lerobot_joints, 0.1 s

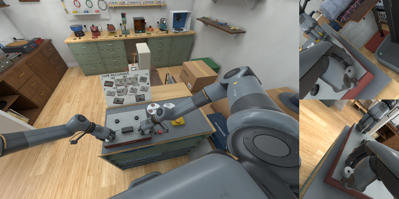R joints 68 63 -118 105 -36 5 94, 400 -102 86, 1 0 -100, 22 98 0, 35, tips 17 21 123, 26 73 125, 6 73 125, -13 40 66. L joints 67 59 -113 85 -33 42 64, 438 159 84, 0 1 -100, 36 93 1, 36, tips 17 -21 124, 26 -73 125, 6 -73 125, -15 -73 121. Torso joints 832. Base. Head -19 49. Camera 124 -26 754, 62 -22 -75, -33 -94 0
{"right_j1.pos": 67.8, "right_j2.pos": 63.4, "right_j3.pos": -118.4, "right_j4.pos": 105.0, "right_j5.pos": -35.8, "right_j6.pos": 5.5, "right_j7.pos": 93.7, "right_grip.pos": 36, "right_thumb_x.pos": 16.7, "right_thumb_y.pos": 21.4, "right_thumb_z.pos": 123.3, "right_index_x.pos": 25.9, "right_index_y.pos": 72.5, "right_index_z.pos": 124.8, "right_middle_x.pos": 5.6, "right_middle_y.pos": 72.7, "right_middle_z.pos": 124.6, "right_ring_x.pos": -13.1, "right_ring_y.pos": 40.4, "right_ring_z.pos": 66.1, "left_j1.pos": 67.3, "left_j2.pos": 59.2, "left_j3.pos": -113.0, "left_j4.pos": 84.6, "left_j5.pos": -32.9, "left_j6.pos": 41.8, "left_j7.pos": 63.7, "left_grip.pos": 37, "left_thumb_x.pos": 17.2, "left_thumb_y.pos": -20.7, "left_thumb_z.pos": 123.6, "left_index_x.pos": 25.9, "left_index_y.pos": -72.9, "left_index_z.pos": 125.0, "left_middle_x.pos": 5.6, "left_middle_y.pos": -73.0, "left_middle_z.pos": 125.1, "left_ring_x.pos": -14.9, "left_ring_y.pos": -72.8, "left_ring_z.pos": 121.2, "t1.pos": 831.6, "forward.pos": 0.0, "left.pos": 0.0, "turn_left.pos": 0.0, "pan.pos": -19.5, "tilt.pos": 48.6}

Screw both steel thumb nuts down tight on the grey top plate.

{"right_j1.pos": 67.0, "right_j2.pos": 58.3, "right_j3.pos": -112.5, "right_j4.pos": 94.1, "right_j5.pos": -38.8, "right_j6.pos": 30.5, "right_j7.pos": 76.8, "right_grip.pos": 36, "right_thumb_x.pos": 16.8, "right_thumb_y.pos": 21.3, "right_thumb_z.pos": 123.3, "right_index_x.pos": 25.9, "right_index_y.pos": 73.3, "right_index_z.pos": 124.8, "right_middle_x.pos": 5.6, "right_middle_y.pos": 72.9, "right_middle_z.pos": 124.6, "right_ring_x.pos": -13.3, "right_ring_y.pos": 40.3, "right_ring_z.pos": 65.7, "left_j1.pos": 63.0, "left_j2.pos": 66.9, "left_j3.pos": -111.9, "left_j4.pos": 95.8, "left_j5.pos": -28.5, "left_j6.pos": 20.6, "left_j7.pos": 77.8, "left_grip.pos": 37, "left_thumb_x.pos": 17.2, "left_thumb_y.pos": -20.5, "left_thumb_z.pos": 123.6, "left_index_x.pos": 25.5, "left_index_y.pos": -72.8, "left_index_z.pos": 125.0, "left_middle_x.pos": 5.6, "left_middle_y.pos": -73.2, "left_middle_z.pos": 125.2, "left_ring_x.pos": -14.9, "left_ring_y.pos": -72.9, "left_ring_z.pos": 121.2, "t1.pos": 831.6, "forward.pos": 0.0, "left.pos": 0.0, "turn_left.pos": 0.0, "pan.pos": -19.4, "tilt.pos": 48.7}
